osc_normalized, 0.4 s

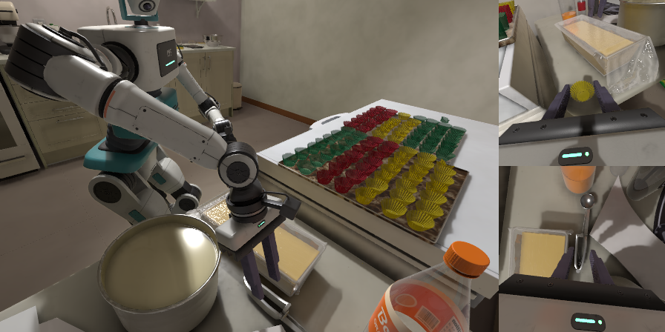R 474 -602 73, 24 -15 -96, -68 -73 -6, 40. L 419 -247 23, 34 -77 -55, -91 -41 0, 59. Camera 425 -901 522, 1 86 -52, 100 1 5

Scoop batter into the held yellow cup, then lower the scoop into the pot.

[0.016, 0.010, -0.230, 0.004, 0.001, 0.005, 0.37, 0.003, 0.002, 0.001, 0.000, 0.000, 0.000, 0.12]
